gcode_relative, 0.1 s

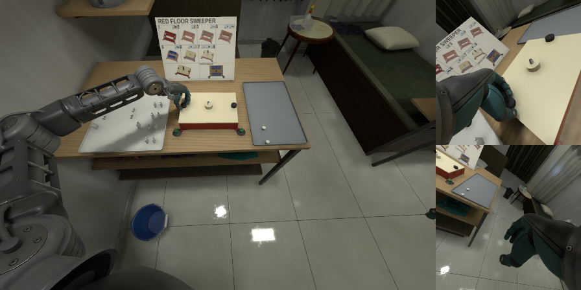R 451 -408 1076, 0 0 -100, 95 30 0, 36, tips 15 21 124, 24 72 126, 6 72 125, -10 41 66. L 582 427 919, -1 0 -100, -100 2 1, 32, tips 16 -23 124, 23 -71 125, 6 -71 125, -10 -40 66. Base. Head 29 61. Camera 217 32 1444, 42 23 -88, 49 -87 0

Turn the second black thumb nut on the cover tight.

T1 G91 G1 X0.0 Y0.0 Z0.0 A0.0 B0.0 C0.0 S36.2
T2 G91 G1 X-0.4 Y0.3 Z-0.4 A0.1 B0.2 C10.0 S31.9
